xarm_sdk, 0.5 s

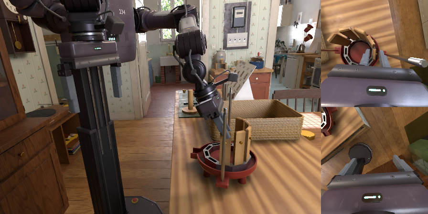R 392 -352 337, 0 0 -100, 0 -100 0, 110. L 600 -69 177, 45 9 -89, 19 -98 0, 28. Base. Camera 744 -627 447, -53 79 -31, 84 54 -6
right.set_servo_cartesian([392.2, -351.6, 336.8, 180.0, 0.1, 0.0])
right.set_gripper_position(850)
left.set_servo_cartesian([600.4, -69.3, 176.5, -179.8, -27.1, 11.0])
left.set_gripper_position(216)
base.move(0.0, 0.0, 0.0)

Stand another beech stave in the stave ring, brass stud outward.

left.set_servo_cartesian([606.3, -2.9, 225.0, -177.4, -25.2, 5.2])
